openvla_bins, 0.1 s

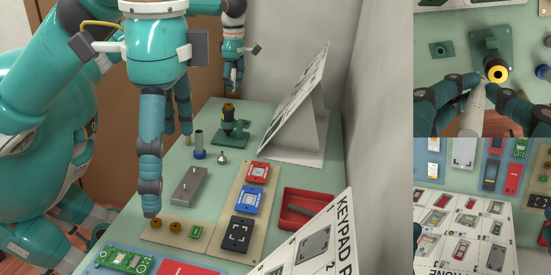R -43 19 365, 1 87 49, 9 -49 87, 126, tips 0 -75 146, 12 74 147, -12 74 147. L 80 -161 1040, 2 87 50, -47 45 -76, 4, tips 0 10 144, 12 -10 146, -12 -11 146. Base. Camera 552, -1 -87 -49

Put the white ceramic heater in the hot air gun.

128 128 128 128 128 128 255 128 128 128 128 128 128 128 128 128 125 133 125 128 128 128 0 128 128 128 128 128 128 128 128 128 128 128 128
